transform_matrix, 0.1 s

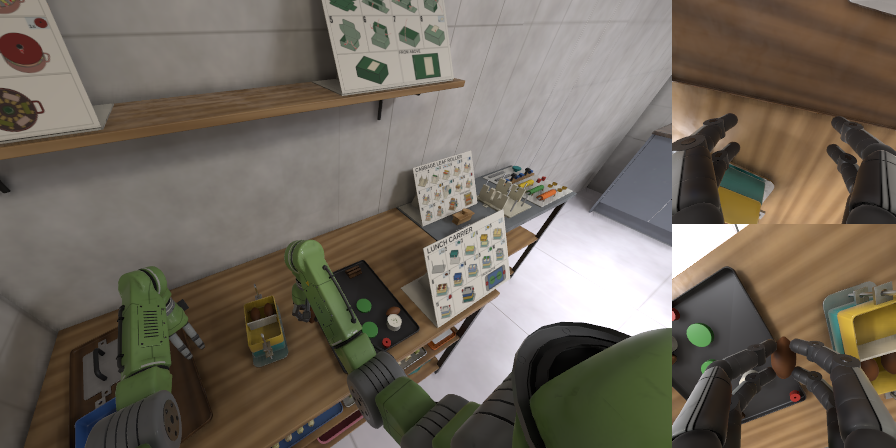R 523 -89 991, -1 -1 -100, 28 96 -1, 13, tips 18 -15 146, 18 15 146, -18 16 147, -18 -18 147. L 594 284 951, 0 0 -100, 86 52 0, 105, tips 18 61 147, 18 -60 147, -18 -61 147, -18 61 147. Base. Camera 116 -26 1689, 72 -25 -65, -32 -95 0
right matrix: -0.960 0.281 -0.009 0.523 0.281 0.960 -0.005 -0.089 0.007 -0.007 -1.000 0.991; gripper: 0.013; thumb: 0.018 -0.015 0.146; index: 0.018 0.015 0.146; middle: -0.018 0.016 0.147; ring: -0.018 -0.018 0.147
left matrix: -0.517 0.856 0.000 0.594 0.856 0.517 0.000 0.284 0.000 0.000 -1.000 0.951; gripper: 0.105; thumb: 0.018 0.061 0.147; index: 0.018 -0.060 0.147; middle: -0.018 -0.061 0.147; ring: -0.018 0.061 0.147
base: 0.000 0.000 0.000

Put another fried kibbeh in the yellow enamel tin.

right matrix: -0.966 0.257 0.000 0.541 0.257 0.966 -0.001 -0.073 -0.001 -0.001 -1.000 0.999; gripper: 0.000; thumb: 0.018 -0.011 0.145; index: 0.018 0.009 0.144; middle: -0.018 0.008 0.144; ring: -0.018 -0.010 0.144
left matrix: -0.516 0.856 -0.002 0.594 0.856 0.516 -0.001 0.284 0.000 -0.002 -1.000 0.951; middle: -0.018 -0.060 0.146; ring: -0.018 0.061 0.146
